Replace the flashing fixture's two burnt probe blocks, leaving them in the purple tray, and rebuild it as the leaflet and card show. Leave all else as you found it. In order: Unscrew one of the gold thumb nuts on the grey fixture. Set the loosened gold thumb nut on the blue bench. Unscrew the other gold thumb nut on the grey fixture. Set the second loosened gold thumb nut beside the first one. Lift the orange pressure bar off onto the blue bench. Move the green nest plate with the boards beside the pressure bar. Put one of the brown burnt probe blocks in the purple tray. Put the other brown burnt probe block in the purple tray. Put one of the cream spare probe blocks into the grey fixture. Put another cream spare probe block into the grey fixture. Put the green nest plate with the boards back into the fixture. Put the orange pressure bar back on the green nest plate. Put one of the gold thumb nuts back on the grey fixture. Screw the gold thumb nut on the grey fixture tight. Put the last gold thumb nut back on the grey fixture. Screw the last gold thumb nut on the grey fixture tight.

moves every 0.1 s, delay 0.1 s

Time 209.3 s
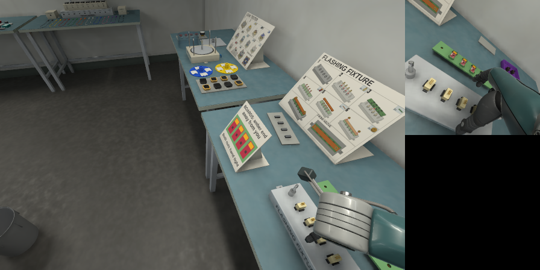C545 R580623284499600500598501521096t515489623i522604625m505599626r490540566l478539560e620558231

hold
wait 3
R498499501 B500500499
R498499502 B499501497
R498499504500499499500 B499501495
R497500505500498499500 B498502492
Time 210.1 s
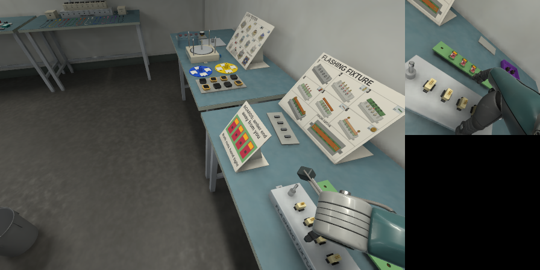C545 R580623285499600500598501521096t515488623i524605624m506606626r490540566l478539560e619558231

R496500507500498500500 B498502490
R495500508500498500500 B497502487
R494499510500497500500 B497503485
R495499512500496500500 B497503483
R494499513500496500500 B497504482
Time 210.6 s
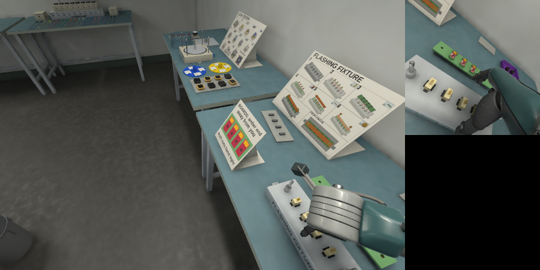C545 R578623289500600500597500526096t515488623i524605624m506606626r490540566l478539560e618558235

R493500514500496500500 B496504480
R492500514501496500500 B496504479
R491499515501495500500e496497511 B496504478
R492499515500495500500e495497512 B495504477
R491500516500495500500e496496512 B495505476
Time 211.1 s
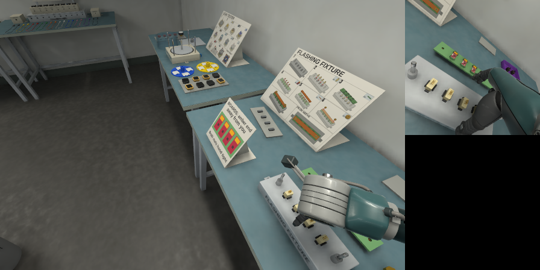C545 R575623297500600500594500534096t515488623i524605624m506606625r490540566l478539560e616558241

R490500515500495500500e496499511 B495505475
R490499516500495500500 B496505475
R490499516500495500500 B495504476
R490500515501495500500 B495504477
R490499513501495500500 B495504478
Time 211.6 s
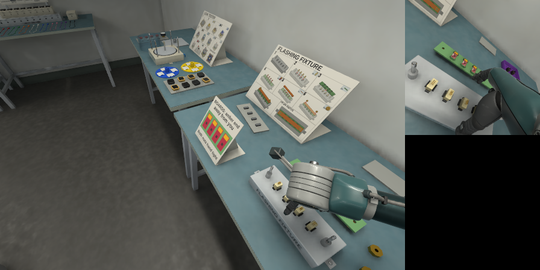C545 R571623306500600499591501542096t515488623i524605624m506606625r490540566l478539560e613557248

R490500512500496500500 B496505478
R490500513500496500500 B496504480
R491500512500496500500 B497504481
R492499510500496500500 B497503483
R493499508500497500500 B497503484
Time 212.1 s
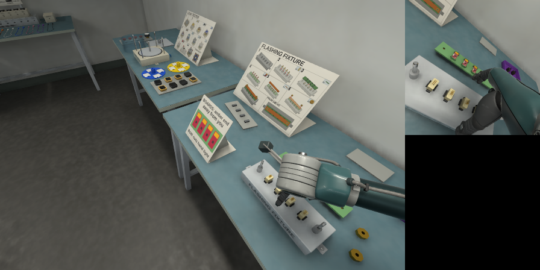C545 R567623312500600499587501549096t515488623i524605624m506606625r490540566l478539560e611558253

R493499507501498500500 B497502487
R494500506501498500500 B498502489
R495500505500498500500 B498502492
R496500503e497497504 B499502494
R497499502
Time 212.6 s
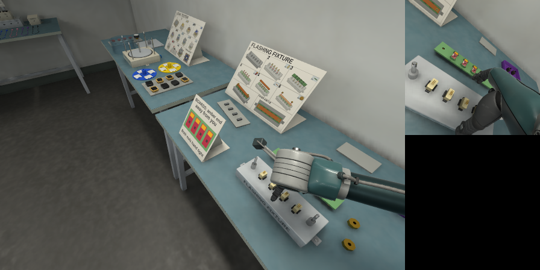C545 R565623316500600500585501553096t515488623i524605624m506606625r490540566l478539560e609558256

hold
hold
hold
hold
hold
hold
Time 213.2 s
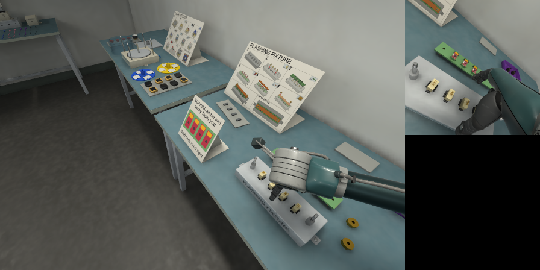C545 R564624316500600500585501553096t515488623i524605624m506606625r490540566l478539560e609558257

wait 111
R503497503t500511502i500491501m500495500
R509495508t500517502i500486501m500489500
R518494516501500499500t500516501i500486500m500489500
R527496523501499499500t500510500i500490500m500489500
R535500530501499498500t500504500m501490500e503496495
R539505533501499498500t500505500i500497500m500498500
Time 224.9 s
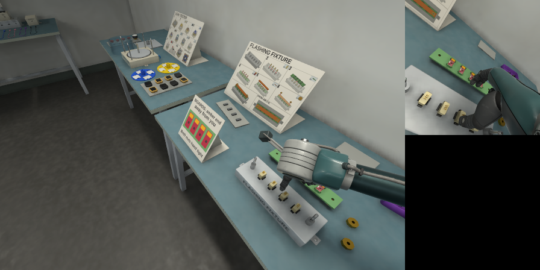C545 R572622323500600500585500553071t515506624i524589625m506594625r490540566l478539560e610557255

R537511531t500509500i500495500m500498500r500501498l501501498
R531516526501499499500t500500499i500499500r500500501l501500500
R522518518t500497500i500501500m500496500r500500501
R512516511l500500501e498505503
R504510504501500499500m500498500e498503503
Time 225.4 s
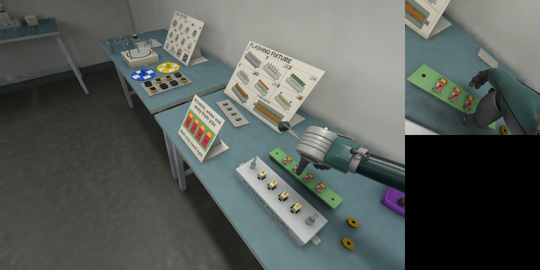C545 R590629338502600501584498555063t515509624i524586625m506587626r490540566l479539560e610559255

R500503501
hold
hold
R499510500
R499520500
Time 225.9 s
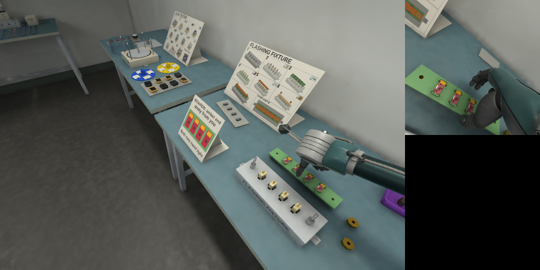C545 R591631339503600502584497554064t515507625i524586625m506586626r490540566l479539560e610560255

R498523500500499500500
R499517500
R499509499
hold
hold
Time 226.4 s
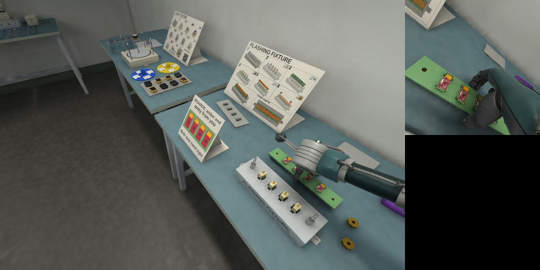C545 R591640339503600502583497555064t515507625i524586625m506586626r490540566l479539560e609564256

Rt500502500i500497500m500497500
Rt500504500i500495500m500495500
R499500499t500504500i500495500m500495500
Rt500504500i500495500m500495500
Rt500504500i500495500m500495500
Rt500504500i500495500m500495500
